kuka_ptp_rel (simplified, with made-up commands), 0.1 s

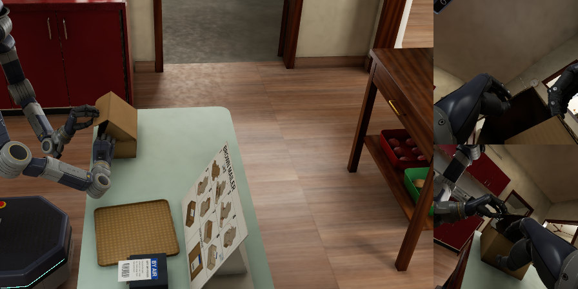R joints 51 58 -111 48 -4 83 53, 470 -135 804, 6 83 -56, 3 56 83, 46, tips 15 16 124, 21 77 126, 4 77 125, -13 78 122, -28 80 109. L joints -8 10 -56 59 -134 -89 128, 448 -35 888, 99 1 15, 15 0 -99, 0, tips 16 -40 124, 23 -54 126, 4 -55 125, -12 -53 121, -28 -50 109. Torso joints 530. Base. Camera 670 -1763 2054, 11 79 -60, 99 -12 4

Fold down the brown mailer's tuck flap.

R: GRIP(30.5)
R: SET_middle({middle_x 0.7, middle_y 1.1, middle_z -0.9})
L: PTP_REL {A1 1.47, A2 -1.87, A3 0.17, A4 2.46, A5 -0.29, A6 3.13, A7 -0.25}
L: SET_thumb({thumb_x -0.5, thumb_y 9.6, thumb_z 3.5})
L: SET_index({index_x 1.1, index_y -6.0, index_z 2.0})
L: SET_middle({middle_x 0.0, middle_y -3.0, middle_z 1.0})
L: SET_ring({ring_x -0.2, ring_y -2.0, ring_z 0.5})
